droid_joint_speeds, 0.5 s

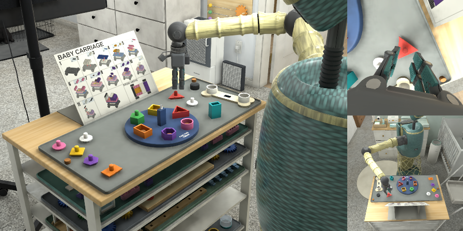R joints 114 74 60 93 97 82 -3, 706 -575 76, 0 0 -100, 35 -94 0, 36. Torso joints 542. Base. Camera -18 1060 871, 37 -80 -47, -91 -41 -2

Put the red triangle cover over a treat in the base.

[-0.06, 0.01, -0.05, 0.03, -0.03, -0.11, 0.02, 0.68, 0.000, 0.000, 0.000, 0.000]
